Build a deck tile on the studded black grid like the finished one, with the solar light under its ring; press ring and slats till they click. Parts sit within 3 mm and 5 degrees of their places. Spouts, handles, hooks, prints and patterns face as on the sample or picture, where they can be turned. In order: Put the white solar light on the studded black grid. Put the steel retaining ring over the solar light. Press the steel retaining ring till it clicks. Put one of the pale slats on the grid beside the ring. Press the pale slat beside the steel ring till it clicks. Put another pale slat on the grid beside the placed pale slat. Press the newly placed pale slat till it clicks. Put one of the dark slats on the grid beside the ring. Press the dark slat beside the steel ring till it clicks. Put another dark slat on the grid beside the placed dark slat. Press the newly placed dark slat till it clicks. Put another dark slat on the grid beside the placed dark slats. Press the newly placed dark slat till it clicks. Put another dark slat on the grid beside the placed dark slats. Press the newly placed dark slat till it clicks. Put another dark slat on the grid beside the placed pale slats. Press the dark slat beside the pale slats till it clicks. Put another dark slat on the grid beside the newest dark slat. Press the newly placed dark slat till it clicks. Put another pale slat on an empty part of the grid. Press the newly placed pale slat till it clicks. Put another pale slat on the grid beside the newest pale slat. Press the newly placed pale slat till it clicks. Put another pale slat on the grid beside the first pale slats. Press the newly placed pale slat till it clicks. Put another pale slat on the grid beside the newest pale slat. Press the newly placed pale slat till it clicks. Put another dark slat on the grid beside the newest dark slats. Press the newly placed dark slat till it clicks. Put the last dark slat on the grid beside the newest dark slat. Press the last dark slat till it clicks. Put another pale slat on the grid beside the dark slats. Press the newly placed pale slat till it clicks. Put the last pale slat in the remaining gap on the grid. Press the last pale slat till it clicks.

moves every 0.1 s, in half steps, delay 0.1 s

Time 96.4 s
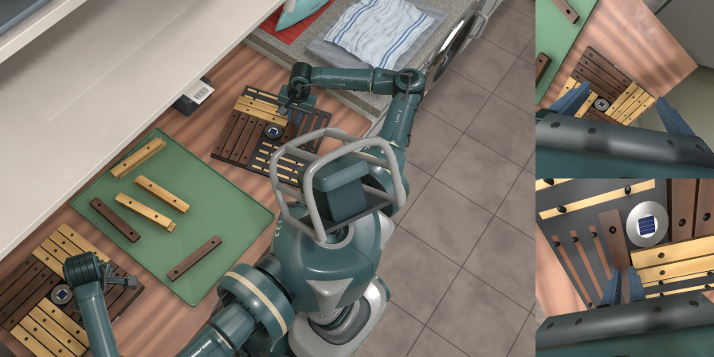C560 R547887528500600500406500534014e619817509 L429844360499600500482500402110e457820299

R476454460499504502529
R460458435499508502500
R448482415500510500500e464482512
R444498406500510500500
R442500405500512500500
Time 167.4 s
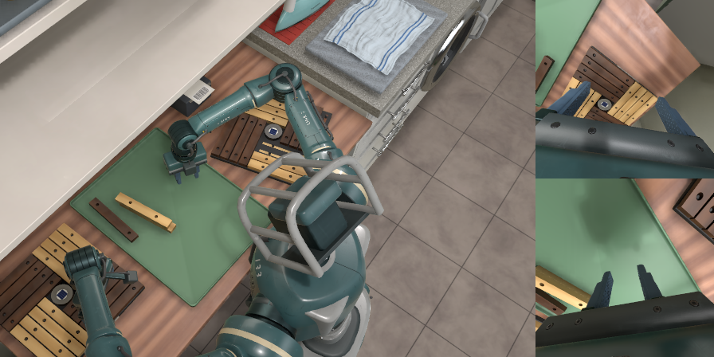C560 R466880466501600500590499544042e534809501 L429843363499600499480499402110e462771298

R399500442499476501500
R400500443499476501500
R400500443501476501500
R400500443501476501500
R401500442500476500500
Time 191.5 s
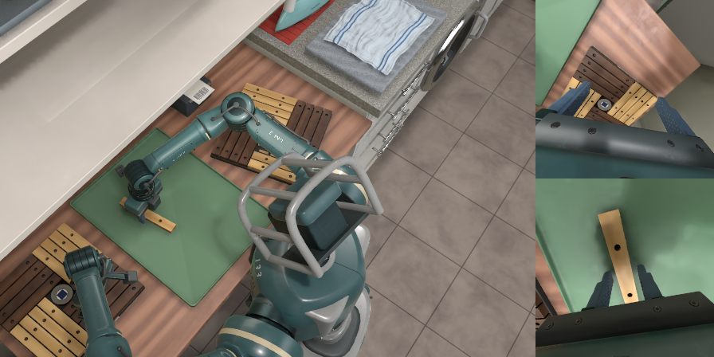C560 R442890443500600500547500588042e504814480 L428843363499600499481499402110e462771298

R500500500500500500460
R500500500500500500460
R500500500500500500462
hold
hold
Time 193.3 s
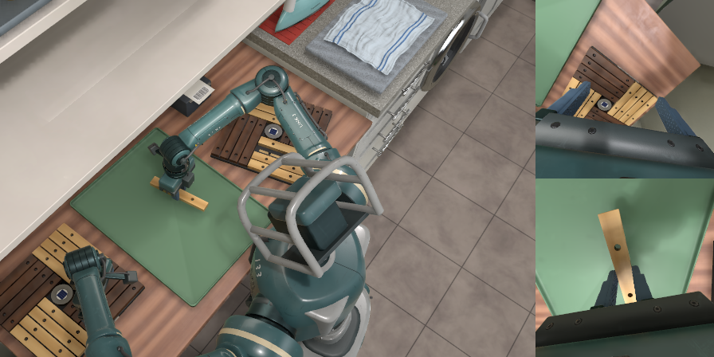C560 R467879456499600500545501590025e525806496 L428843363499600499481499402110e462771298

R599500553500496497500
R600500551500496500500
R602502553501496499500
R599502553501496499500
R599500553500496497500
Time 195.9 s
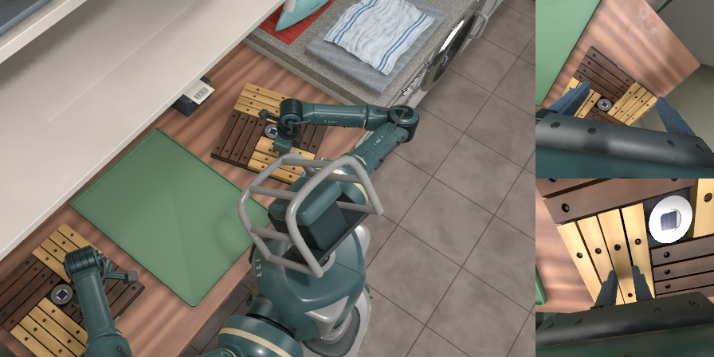C560 R539886494500600500534500594025e614830487 L428843363499600499481499402110e462771298

hold
R500500500500500500510
R500500500500500500508
hold
hold
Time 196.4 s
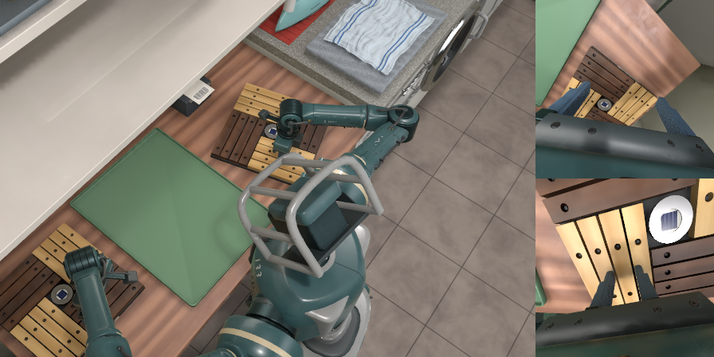C560 R539886494500600500534500594033e614830487 L428843363499600499481499402110e462771298

R500498500
R500494500
R500492500500500500480
hold
hold
hold
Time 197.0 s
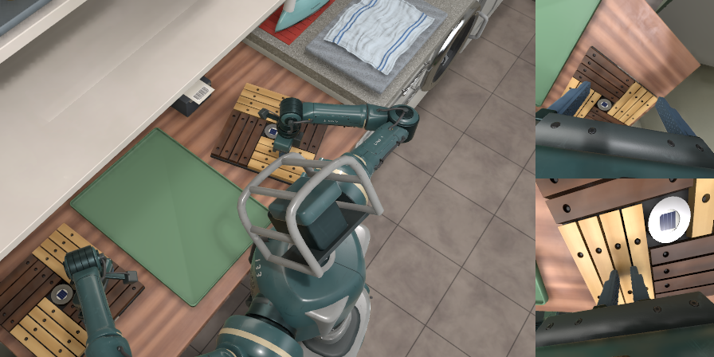C560 R539885494500600500534500594016e614830487 L428843363499600499481499402110e462771298

R500504500
R500510500
R500516500
R500520500
R500528500
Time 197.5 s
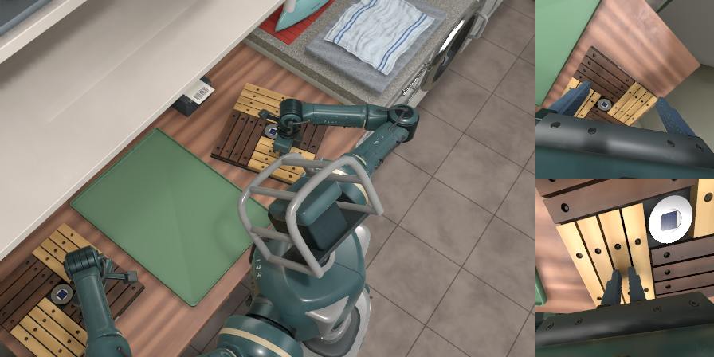C560 R539886494500600500534500594013e614829487 L429843363499600500481499402110e462771298

R500532500
R500536500
hold
hold
R500520500
R500500500e500508497
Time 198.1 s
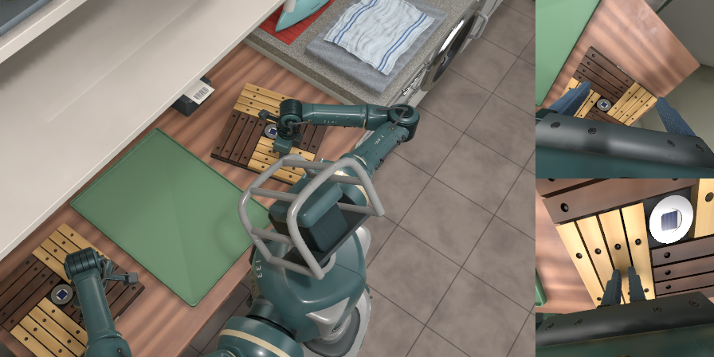C560 R539887494500600500534500594013e614829488 L429844362499600500480500402110e462771298

R500466500e502512496
R500426500501500501540e497506500
R499402499501500501540e493498507
R496400498500500500540e487488515
R480406491500500500540e465474530
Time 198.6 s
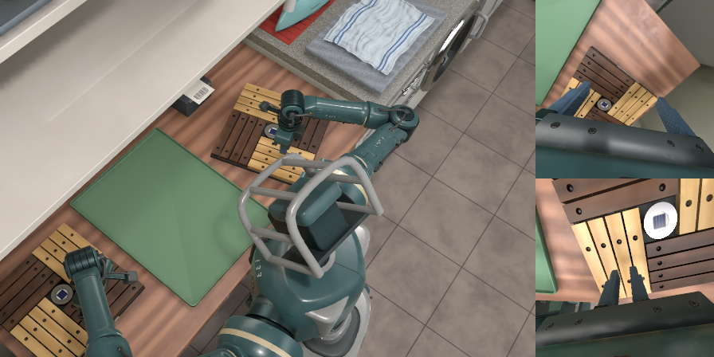C560 R539874494500600500534500594023e614830488 L429843363499600499481499402110e462771298

R461418482500500500538
R433448470
R411474460
R401492456499500499500
R400498454
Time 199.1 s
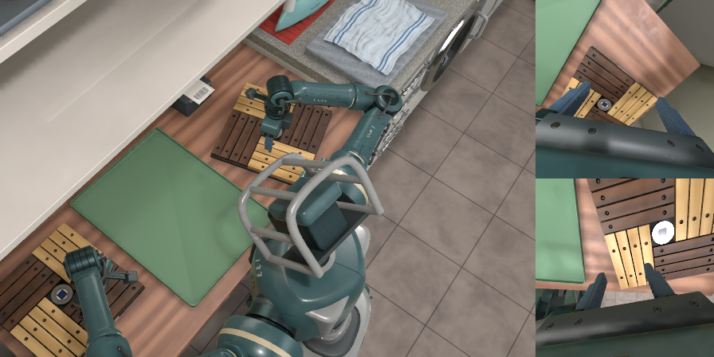C560 R526857488500600501534499594068e598821499 L429843363499600499481499402110e462771298

R400500454
R400500454
R400500454e384458510
R400500454
R402500457
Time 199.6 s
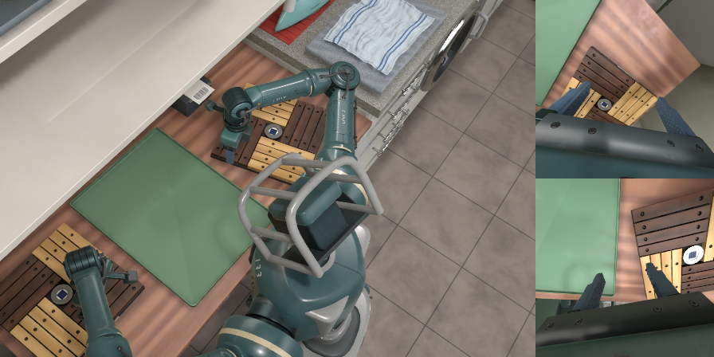C560 R500857476501600500534500594070e568810507 L428843363499600499480499402110e462771298

R411502460
R432504471
R457506480
R480504491
R494502500
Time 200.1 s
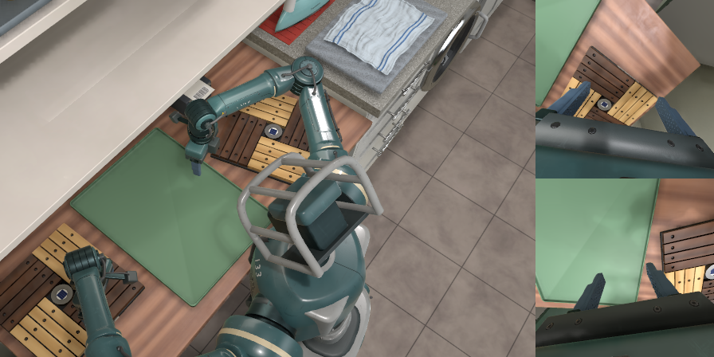C560 R480858467501600500534500594070e546805504 L428843363499600499480499402110e462771298

hold
R501500501
hold
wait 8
R501500499
hold
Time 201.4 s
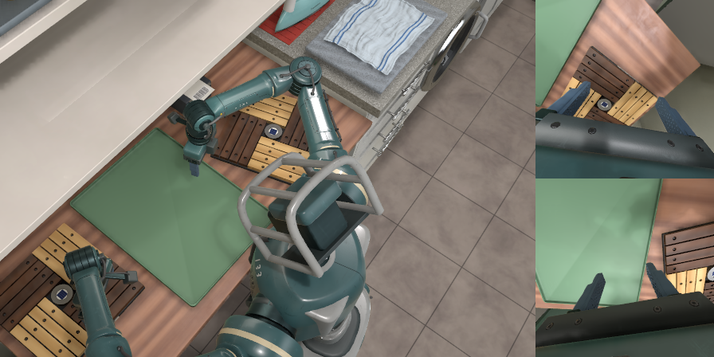C560 R480858467500600500534500594070e545805504 L428843363499600499481499402110e462771298

hold
hold
hold
hold
hold
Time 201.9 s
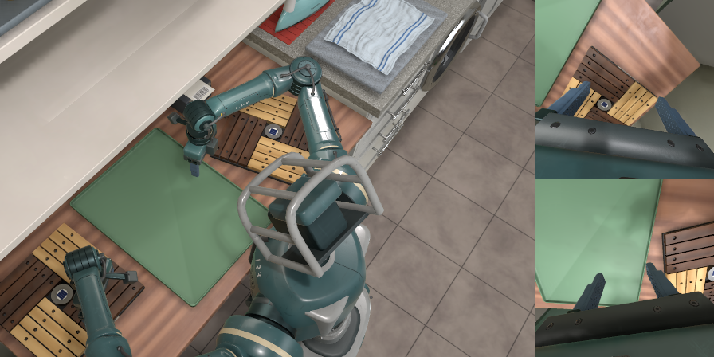C560 R480858467500600500534500594070e545805504 L428843363499600499481499402110e462771298

hold
hold
hold
hold
hold
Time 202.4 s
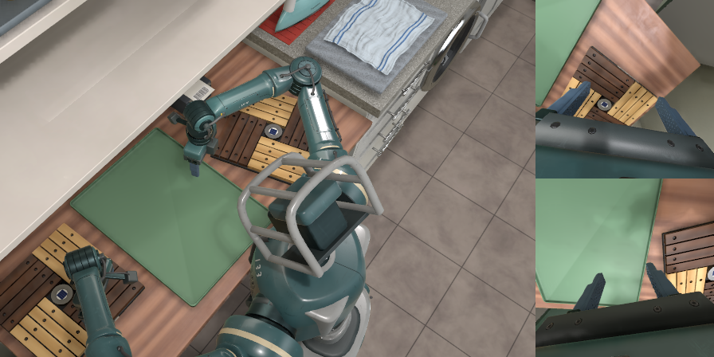C560 R480858467500600500534500594070e545805504 L428843363499600499481499402110e462771298

done
